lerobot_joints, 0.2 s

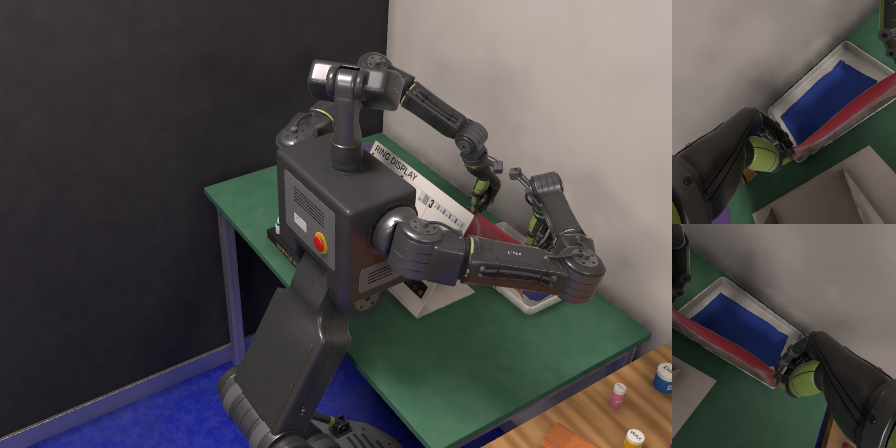R joints 78 37 -82 99 -114 78 -118, 504 -113 175, -31 9 -95, 95 4 -30, 0, tips 17 39 124, 22 53 124, 4 50 121, -12 55 122, -27 57 109. L joints 105 26 -118 95 82 -60 68, 506 93 174, -31 4 -95, -95 6 31, 0, tips 18 -39 125, 21 -53 124, 4 -50 122, -13 -55 122, -28 -57 109. Torso joints 479. Base. Camera -722 -1112 1347, 44 68 -59, 84 -54 1
{"right_j1.pos": 77.7, "right_j2.pos": 37.3, "right_j3.pos": -81.5, "right_j4.pos": 98.7, "right_j5.pos": -113.6, "right_j6.pos": 77.8, "right_j7.pos": -118.1, "right_grip.pos": 0, "right_thumb_x.pos": 17.0, "right_thumb_y.pos": 39.2, "right_thumb_z.pos": 124.2, "right_index_x.pos": 21.8, "right_index_y.pos": 53.4, "right_index_z.pos": 124.1, "right_middle_x.pos": 4.0, "right_middle_y.pos": 49.8, "right_middle_z.pos": 120.8, "right_ring_x.pos": -12.3, "right_ring_y.pos": 55.2, "right_ring_z.pos": 121.9, "right_little_x.pos": -27.3, "right_little_y.pos": 56.9, "right_little_z.pos": 109.1, "left_j1.pos": 104.7, "left_j2.pos": 26.0, "left_j3.pos": -118.3, "left_j4.pos": 95.5, "left_j5.pos": 82.2, "left_j6.pos": -60.0, "left_j7.pos": 68.4, "left_grip.pos": 0, "left_thumb_x.pos": 17.9, "left_thumb_y.pos": -39.4, "left_thumb_z.pos": 124.6, "left_index_x.pos": 20.9, "left_index_y.pos": -53.2, "left_index_z.pos": 124.0, "left_middle_x.pos": 3.9, "left_middle_y.pos": -50.4, "left_middle_z.pos": 121.9, "left_ring_x.pos": -12.7, "left_ring_y.pos": -55.2, "left_ring_z.pos": 121.9, "left_little_x.pos": -27.8, "left_little_y.pos": -57.3, "left_little_z.pos": 109.0, "t1.pos": 478.6, "forward.pos": 0.0, "left.pos": 0.0, "turn_left.pos": 0.0}

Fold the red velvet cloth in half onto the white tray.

{"right_j1.pos": 77.0, "right_j2.pos": 37.2, "right_j3.pos": -81.9, "right_j4.pos": 98.1, "right_j5.pos": -114.3, "right_j6.pos": 77.0, "right_j7.pos": -118.3, "right_grip.pos": 0, "right_thumb_x.pos": 17.9, "right_thumb_y.pos": 45.4, "right_thumb_z.pos": 122.8, "right_index_x.pos": 21.0, "right_index_y.pos": 47.1, "right_index_z.pos": 121.5, "right_middle_x.pos": 4.1, "right_middle_y.pos": 48.2, "right_middle_z.pos": 119.9, "right_ring_x.pos": -12.8, "right_ring_y.pos": 56.0, "right_ring_z.pos": 121.3, "right_little_x.pos": -27.1, "right_little_y.pos": 56.8, "right_little_z.pos": 109.1, "left_j1.pos": 103.7, "left_j2.pos": 25.8, "left_j3.pos": -118.6, "left_j4.pos": 95.0, "left_j5.pos": 81.4, "left_j6.pos": -59.5, "left_j7.pos": 68.6, "left_grip.pos": 0, "left_thumb_x.pos": 18.7, "left_thumb_y.pos": -44.5, "left_thumb_z.pos": 123.1, "left_index_x.pos": 20.4, "left_index_y.pos": -47.1, "left_index_z.pos": 121.6, "left_middle_x.pos": 4.0, "left_middle_y.pos": -50.7, "left_middle_z.pos": 122.1, "left_ring_x.pos": -12.7, "left_ring_y.pos": -55.8, "left_ring_z.pos": 121.8, "left_little_x.pos": -27.9, "left_little_y.pos": -57.2, "left_little_z.pos": 109.0, "t1.pos": 478.5, "forward.pos": -0.1, "left.pos": 0.2, "turn_left.pos": 0.0}
